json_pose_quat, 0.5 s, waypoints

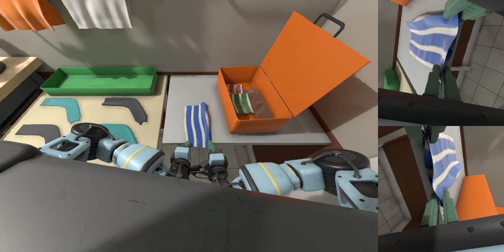R 422 -43 793, 92 21 -32, 32 7 95, 9. L 403 51 794, 85 -3 -52, -52 -10 -85, 8. Base. Head 9 57. Camera 181 11 1300, 53 9 -84, 16 -99 0
{"right": {"position": [0.422, -0.043, 0.793], "rotation": [0.363, 0.509, 0.635, 0.453], "gripper": 0.009}, "left": {"position": [0.403, 0.051, 0.794], "rotation": [0.318, -0.642, 0.592, -0.370], "gripper": 0.008}, "base": [0.000, 0.000, 0.000], "head": [0.160, 0.999]}

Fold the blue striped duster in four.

{"right": {"position": [0.423, -0.043, 0.791], "rotation": [0.364, 0.509, 0.635, 0.454], "gripper": 0.004}, "left": {"position": [0.402, 0.051, 0.792], "rotation": [0.319, -0.642, 0.592, -0.369], "gripper": 0.003}, "head": [0.160, 0.998]}
